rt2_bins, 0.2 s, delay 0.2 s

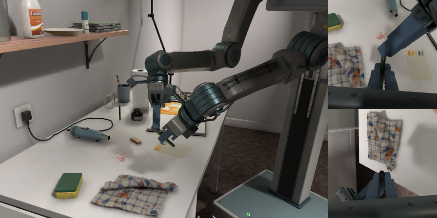R 713 -104 171, 36 44 -82, -56 -60 -57, 9. L 707 -72 144, 12 -67 -73, -94 -31 13, 8. Camera 1168 488 501, -59 -73 -35, -78 63 2

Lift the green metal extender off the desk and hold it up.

0 128 128 128 128 128 128 180 128 128 128 128 128 128 255
